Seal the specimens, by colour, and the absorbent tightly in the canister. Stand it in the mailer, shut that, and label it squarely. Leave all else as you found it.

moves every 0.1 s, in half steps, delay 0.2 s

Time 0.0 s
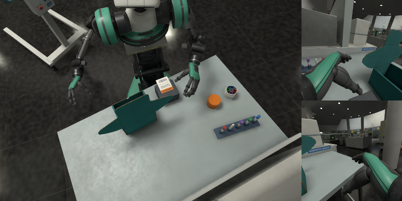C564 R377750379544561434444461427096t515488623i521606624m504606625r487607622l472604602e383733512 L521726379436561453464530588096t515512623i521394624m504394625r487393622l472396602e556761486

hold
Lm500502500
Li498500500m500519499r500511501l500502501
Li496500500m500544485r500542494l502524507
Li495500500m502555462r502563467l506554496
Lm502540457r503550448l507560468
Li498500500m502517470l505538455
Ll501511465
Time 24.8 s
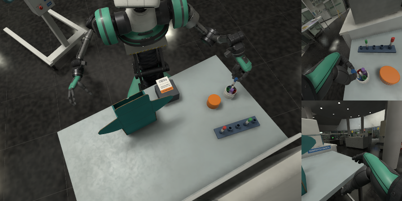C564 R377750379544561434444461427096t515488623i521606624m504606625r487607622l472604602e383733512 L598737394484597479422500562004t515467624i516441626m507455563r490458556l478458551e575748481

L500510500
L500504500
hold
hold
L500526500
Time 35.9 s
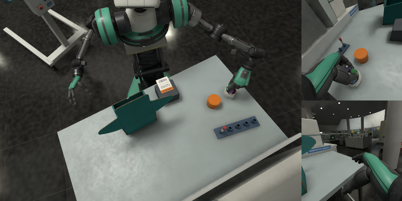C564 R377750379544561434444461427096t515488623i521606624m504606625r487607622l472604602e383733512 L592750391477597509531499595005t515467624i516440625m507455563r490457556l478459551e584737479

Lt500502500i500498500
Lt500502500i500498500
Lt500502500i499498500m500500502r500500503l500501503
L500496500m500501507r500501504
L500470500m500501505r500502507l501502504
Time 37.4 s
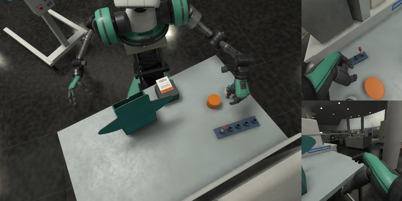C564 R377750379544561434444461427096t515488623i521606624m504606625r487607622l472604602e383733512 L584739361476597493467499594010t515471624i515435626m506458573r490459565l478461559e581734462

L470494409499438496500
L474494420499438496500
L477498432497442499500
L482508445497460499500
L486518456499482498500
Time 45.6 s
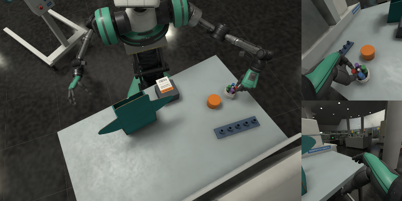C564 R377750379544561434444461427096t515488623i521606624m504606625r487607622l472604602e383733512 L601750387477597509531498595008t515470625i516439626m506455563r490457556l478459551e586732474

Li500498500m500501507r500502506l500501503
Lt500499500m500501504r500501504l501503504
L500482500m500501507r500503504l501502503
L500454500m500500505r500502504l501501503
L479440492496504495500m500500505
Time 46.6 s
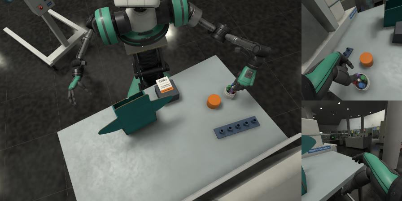C564 R377750379544561434444461427096t515488623i521606624m504606625r487607622l472604602e383733512 L592739383484598507537500593011t515471625i515435626m507456573r490461565l479462559e586731471

L428552473491518484500
L448554482492512490500
L469542489496506495500
L488520496
hold
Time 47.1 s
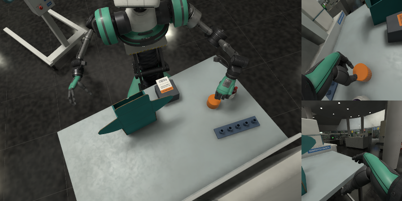C564 R377750379544561434444461427096t515488623i521606624m504606625r487607622l472604602e383733512 L572749375499600501552500585011t515471625i515435626m507457574r490460566l479461560e581737469

hold
hold
L500500500t500504501i500494501m499500504
Lt499517502i501482502m499496521
Lt500530501i504470501m498476542
Lt500534498i506468498m499447544
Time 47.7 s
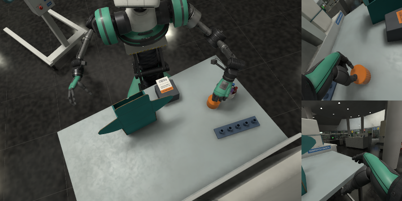C564 R377750379544561434444461427096t515488623i521606624m504606625r487607622l472604602e383733512 L570752374500600500553500585012t515472625i515434626m506457575r490460566l479461560e581738469

Lt501525496i506478496m499448527
Li505490497m502462507
Lm502483500
hold
hold
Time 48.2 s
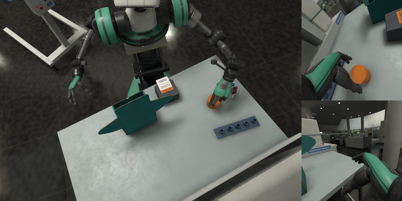C564 R377750379544561434444461427096t515488623i521606624m504606625r487607622l472604602e383733512 L570752374500600500553500585096t515511623i522397625m505401626r490460566l479461560e580738469

hold
L501520504t500492502i500503500m500505500
L500540506i500503500
L500548506i500501499
L501540502i501497498m500504500
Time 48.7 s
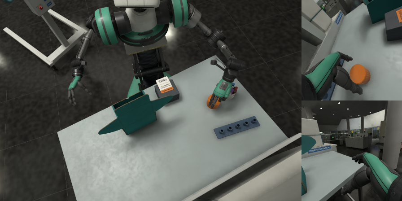C564 R377750379544561434444461427096t515488623i521606624m504606625r487607622l472604602e383733512 L570754375500600500553500585094t515508624i523402627m506397626r490460566l479461560e580738470

L500524500i501496498
L500508500i501495498
Lt500497500i500494498
Lt500500499i500493498
L500500500t500498499i500496498m500503499
Lt500497500m500504500
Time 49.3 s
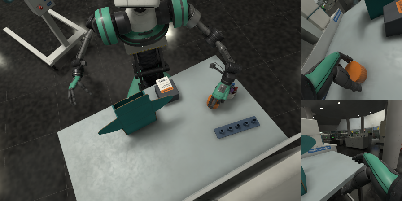C564 R377750379544561434444461427096t515488623i521606624m504606625r487607622l472604602e383733512 L570761375500600500553500585086t515504625i524404627m506402626r490460566l479461560e579741472

Lt499494500m500505500
Lt499494500m500505500
Lm500505500
Lt500495500i501492498m500505500
Lt500495500m500505500
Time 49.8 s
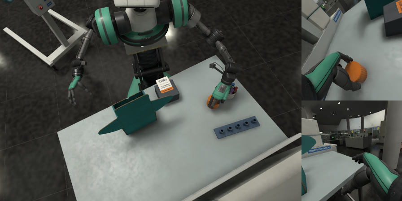C564 R377750379544561434444461427096t515488623i521606624m504606625r487607622l472604602e383733512 L570761375500600500553500585077t515497624i523405627m506407625r490460566l479461560e579741472

Lt500495500m500505500
Lt500494500i499500500m500503500
Lt501483499i499508502m500508499r500499498l500500498
Lt501473497i499513503m500513498r500500497
Lt501472497i500512503m500516498r500500497l501500497
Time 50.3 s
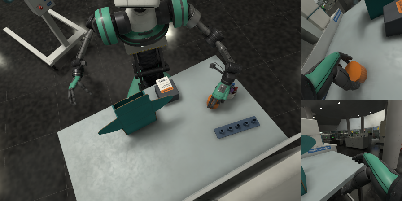C564 R377750379544561434444461427096t515488623i521606624m504606625r487607622l472604602e383733512 L570761375500600500553500585075t515494624i524397625m506411625r490460566l479461560e579741472

R499498492 L500494500t501474496i500510501m500521497r500500497
R495494453 L500460500t500474496m500522497r500500497l501499498
R493486410 L497430497500496500500i499507500r500500497l501500498
R500462392 L482434477500474500500t501471495i499505500m500519497r500500497l500500498
R514438401 L465460459500450500500
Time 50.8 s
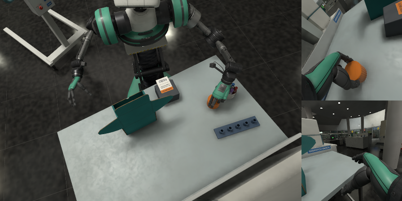C564 R377750375544561434444461427096t515488623i521606624m504606625r487607622l472604602e382737508 L570758375500600500553500585066t516491625i524409628m506411626r490460561l479460556e580740472

R526416418 L458474449500438500500r500499497l500500498
R532404431e465522389 L458476449500434500500
R536398437e459504389 L455476447500434500500
R539398439e457488388 L455476447499434498500r500499499l500499499
R539398439e456474386 L455474447499434498500
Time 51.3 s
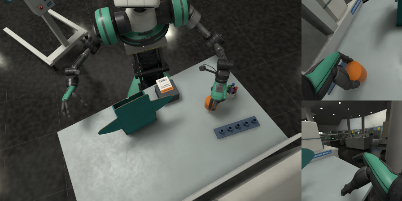C564 R381733352544561434444461427096t515488623i521606624m504606625r487607622l472604602e375751478 L563747366500600500515500599066t515491625i523409628m506411626r490459557l479460553e577739462

R537400441e455458389 L458478451497438499500
R538400443e456442392 L473486469498460501500t501470495r499499499l500499499
R538398443497500499500e458424398
R540396443 L501498502500498500500
R541400444 L501500502
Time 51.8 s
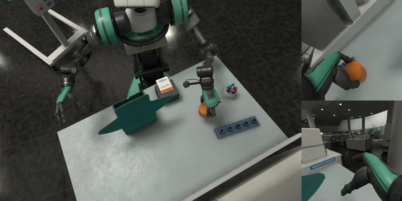C564 R391707336544561434444461427096t515488623i521606624m504606625r487607622l472604602e363743449 L552742353500600500464500593066t515491625i523409628m506411626r490458556l478459552e567738446

R535414453
R529430461500498500500e477402455
R526438464e481404468
R517456475e488432483
R508480491
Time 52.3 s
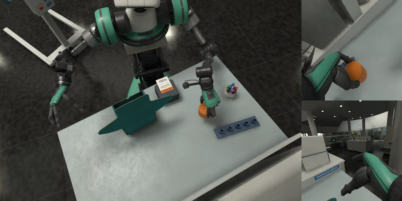C564 R400684323544561434444461427096t515488623i521606624m504606625r487607622l472604602e355718429 L552742353500600500463500593066t515491625i523409628m506411626r490458556l478458551e567738445

hold
R502502499
hold
hold
R501492502e505504496 L501492502e491500499
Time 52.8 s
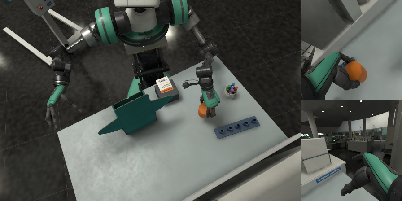C564 R402678320544561434444461427096t515488623i521606624m504606625r487607622l472604602e354709427 L552742353500600500463500593066t515491625i523409628m506411626r490458556l478458551e567738445

R499476504e515506489 L501476502e485488501
R499458504497500499500e522498484 L498458501e482468502
R499446504e526488483 L501446502e482454502
R501440502e529480480 L499442503t500470495r500499500e482452502
R500450500e526476483 L501450502499500498500e485454505
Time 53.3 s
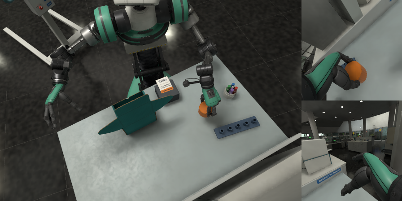C564 R402674320544560434444461427096t515488623i521606624m504606625r487607622l472604602e356709425 L552737353500600500463500593066t515491625i523409628m506411626r490458556l478458551e564735445

R502458499e522474491 L500458500e487456506
R501462497e519474494 L500462500e487458506
R502460499e520474491 L500460500e487458504
R500460500e526478489 L500462500e486458502
R499468498e527482491 L500470500e485462505
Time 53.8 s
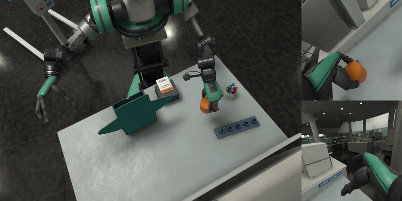C564 R402661320545560433444461427096t515488623i521606624m504606625r487607622l472604602e362703421 L552724354500600499463501593066t514491625i523409628m506411626r490457556l478458551e560722446

R501482497503502501500e526492496 L500482500501500502500e485472507
R501498497e520502496 L500496500e489488504
hold
hold
hold
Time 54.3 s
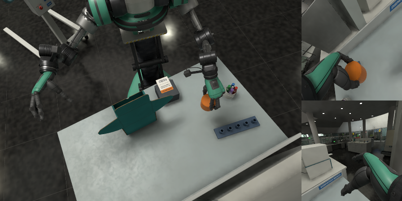C564 R402654320544561434444461427096t515488623i521606624m504606625r487607622l472604602e368700420 L552717354500600500463500593066t514491625i523409628m506411626r490457556l478458551e557714447

L500496500
B500500503
B499501514
B498502529
B497502544
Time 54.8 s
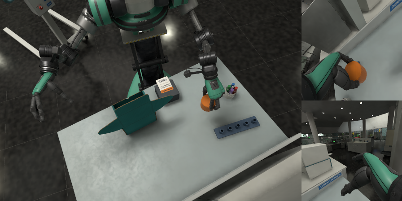C564 R402655319544561434444461427096t515488623i521606624m504606625r487607622l472604602e369700419 L552718354500600500463500593066t514491625i523409628m506411626r490457556l478458551e557715447

L505498503500500500500 B497502556
L503498501 B497503566
B496504572
B496504575
B495504575
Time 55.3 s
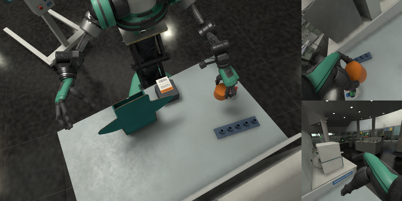C564 R431655313554561442456461419096t515488623i521606624m504606625r487607622l472604602e382700406 L574718371500600500448500585066t514491625i523409628m506411626r490457556l478458551e563715464

Lt502470495i499504500m501519497 B496503571
B496503563
B497502553
B498502540
B499501526
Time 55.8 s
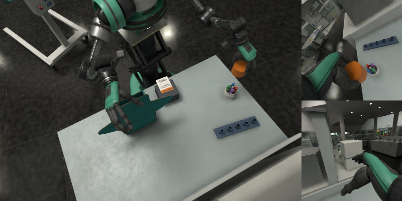C564 R478654312567561458479461410096t515488623i521606624m504606625r487607622l472604602e406700389 L601718405500600500428500569066t514491625i523409628m506411626r490457556l478458551e566715492

hold
hold
hold
hold
hold
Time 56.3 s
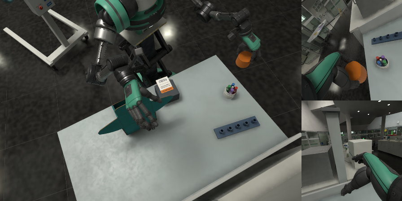C564 R493655314570561463486461409096t515488623i521606624m504606625r487607622l472604602e415700385 L608718416500600500422500563066t514491625i523409628m506411626r490457556l478458551e566715500

hold
hold
Rr500498500 Lt503470495
Ri501500500m501500500r500475500l501490505
Ri502500500m502500500r501445484l504460505
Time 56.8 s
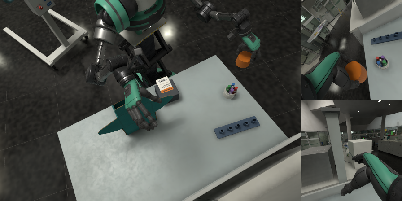C564 R492655314570561463486461409096t515488623i521606624m504606625r487607622l472604602e415700385 L608718416500600500422500563066t514491625i523409628m506411626r490457556l478458551e566715500

Ri502500500r502442458l507438483
Rr502463447l506449456
Rl503477457
Rl500498475
Rr500501497l500501494
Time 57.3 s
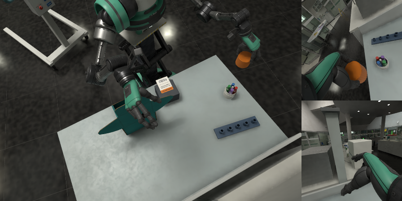C564 R492655314570561463486461409096t515488623i523606624m506606625r489541582l478541586e415700385 L607718416500600500422500563066t515491625i523409628m506411626r490457556l478458551e566715500

R506506506t500503501i500495501m500497500r500500498l500501496 L499504496500494500500
R532536525504496499500t500505501m500495500 L492520477500474500500
R559568546508492497500m500495500 L487538460500454500500
R573584556509490497500t500505501i500497500 L483546449502442499500
R576584557509490497500t500501500i501500500 L482548447502440499500e484478444
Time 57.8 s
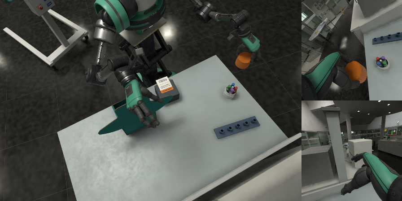C564 R495657316571561464487462408096t515490624i523601625m506604625r490540566l478539560e415702386 L607719415500600500418500557066t515491625i523409628m506411626r490457556l478458551e565715498

R574582558510490499500 L482546447499440498500e493462447
R574582560510492499500 L486542458499446498500e486464446
R574580560509492497500 L491522473499466498500e483480461
R574582560509490497500 L495508491
R574582558509490497500
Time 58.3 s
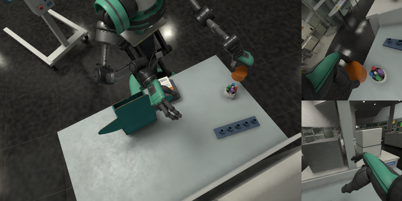C564 R514679331574562476494470405092t515494624i524601625m506601625r490540566l478539560e421714392 L603732401500600500400500509066t516491625i523409628m506411626r490457556l478458551e560709484

R574582558508490499500e525534530
R574584558510490499500e527532531
R574584558509490497500e530532532
R574584558509490497500e533532536
R574582558509492497500e535528537 Lt500470495
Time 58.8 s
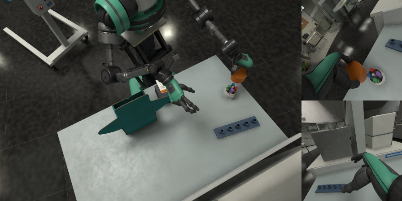C564 R534701346577562487501479402092t515493624i524601625m506601625r490540566l478539560e428724400 L603733400500600500400500504066t516491625i523409628m506411626r490457556l478458551e559709482

R574582558509492497500
R574582560508490497500
R574582558508490499500
R574582558510490499500
R574584558509490497500
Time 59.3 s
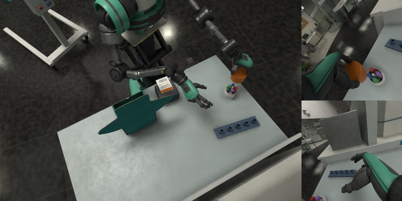C564 R553723362579561499509487401092t515493624i524601625m506601625r490540566l478539560e437731410 L603733400500600500400500504066t515491625i523409628m506411626r490457556l478458551e559709482

R574584560509492497500e540508527
R574582560509492497500e537492498
R574582558509490497500e539480477
R573584556508490499500e547480491
R565576550508492499500e553490514
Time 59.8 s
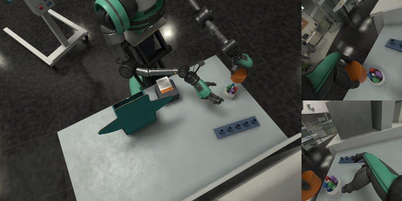C564 R573745378580559511517495402092t515493624i524601625m506601625r490540566l478539560e448733417 L603733400500600500400500504066t515491625i523409628m506411626r490457556l478458551e559709482

R540544533e535496518
R512516511502498499500
R499498498
hold
Lt502470495i499503500
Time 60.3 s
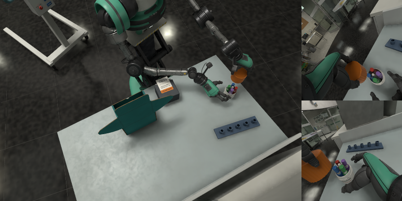C564 R585760388580557518522500403092t515493624i524601625m506601625r490540566l478539560e458731417 L603733400500600500400500504066t515491625i523409628m506411626r490457556l478458551e559709482

hold
hold
R499496498
hold
hold
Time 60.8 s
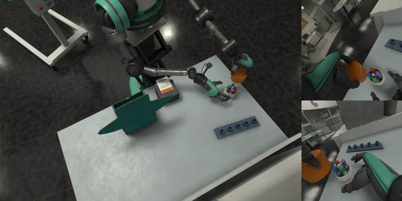C564 R585760388580558518522500403092t515493624i524601625m506601625r490540566l478539560e458731417 L603733400500600500400500504066t515491625i523409628m506411626r490457556l478458551e559709482

R500500500
Rt500501500i500499500
R513512502t500506500i500495500m500495500 L495500491t503464492i499507500m500522495
R531530505i500495500 L488502477t503462492i499508500m500523495
R544544506t500505500i500495500m500495500 L482504464i499508500
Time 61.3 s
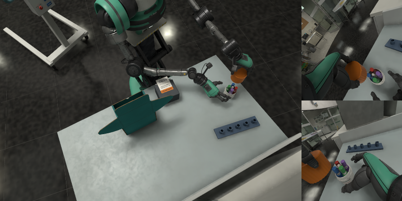C564 R585760387580558518522500403091t515494624i524600625m506601625r490540566l478539560e458731417 L603733400500600500400500504066t515491625i523409628m506411626r490457556l478458551e559709482

R549548507t500506500i500495500m501495500 L479506463i499508500
R538536506t499506500i500495500m501495500e549478513 L479504463i499508500
Rt500506500i500495500m500495500e524486503 L480504465
Rt500505500i500495500m500495500 L484502471e493478479
Rt500505500i500495500m500495500
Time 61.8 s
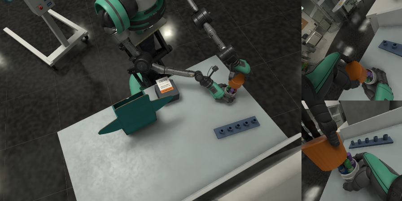C564 R596770389580557519523500403072t515504624i524591625m507592625r490540566l478539560e470727422 L598734391500600500400500504066t515491625i523409628m506411626r490457556l478458551e555705475

Rt500505500i500495500m500495500
Rt500504500i500495500m500495500 L501498502
Rt500504500i500499500m500495500
Rt500502500m500499500
Rt501517499i499492500m500494499r500501499l501500498
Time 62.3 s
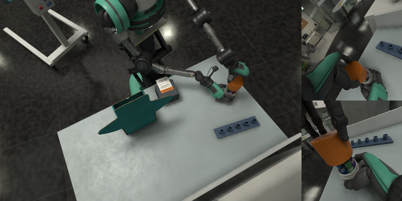C564 R595770389580557518522500402060t515509624i524584625m506585625r490540566l478539560e470726422 L596734389500600500400500504066t515491625i523409628m506411626r490457556l478458551e554702473

Rt502531495i499485499m500487497r500500497
Rt503538491i498481498m499482496l501500497
Rr500500497
Rt502538490i498479497m499480496r500500497l501501497
Rr500500497
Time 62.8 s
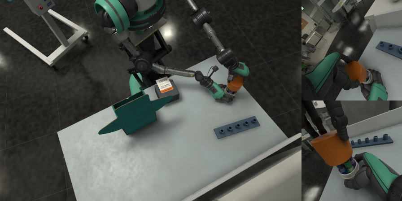C564 R595770389580557518522500402056t515512624i524583625m506584625r490540563l479539557e470726422 L596734389500600500400500504066t515491625i523409628m506411626r490457556l478458551e554702473

Rr500500497l500500498
Rr500501497l500500498
hold
Rr500501498l500501498
hold
hold
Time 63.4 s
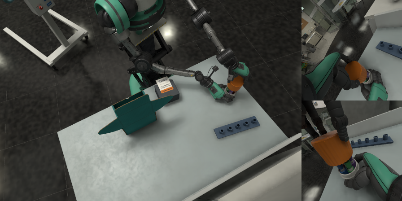C564 R595770389580557518522500403056t515512625i523583625m506584625r490541558l479540553e470726422 L596734389500600500400500504066t515491625i523409628m506411626r490457556l478458551e554702473

Rr500501499l500501499
R498500501
hold
Rr500502499
hold
hold
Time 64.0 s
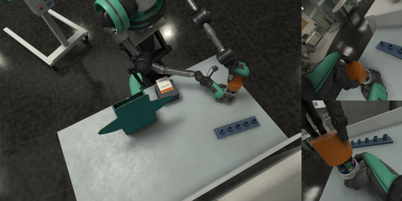C564 R595770389580557518522500403056t515512625i523583625m506584625r490542556l478542551e470727422 L596734389500600500400500504066t515491625i523409628m506411626r490457556l478458551e554702473

L499516503494500502500
L499534503491500503500
L499548504492500503500
L501548502
L500540500
R500500500 L499530498
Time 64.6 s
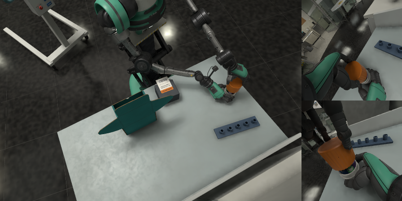C564 R595770389580557518522500403056t515512625i523583625m506584625r490543556l478542551e470727422 L596740389499600496400499504066t515491625i523409628m506411626r490457556l478458551e554706475

L497522499
L498518501
L501510502
hold
hold
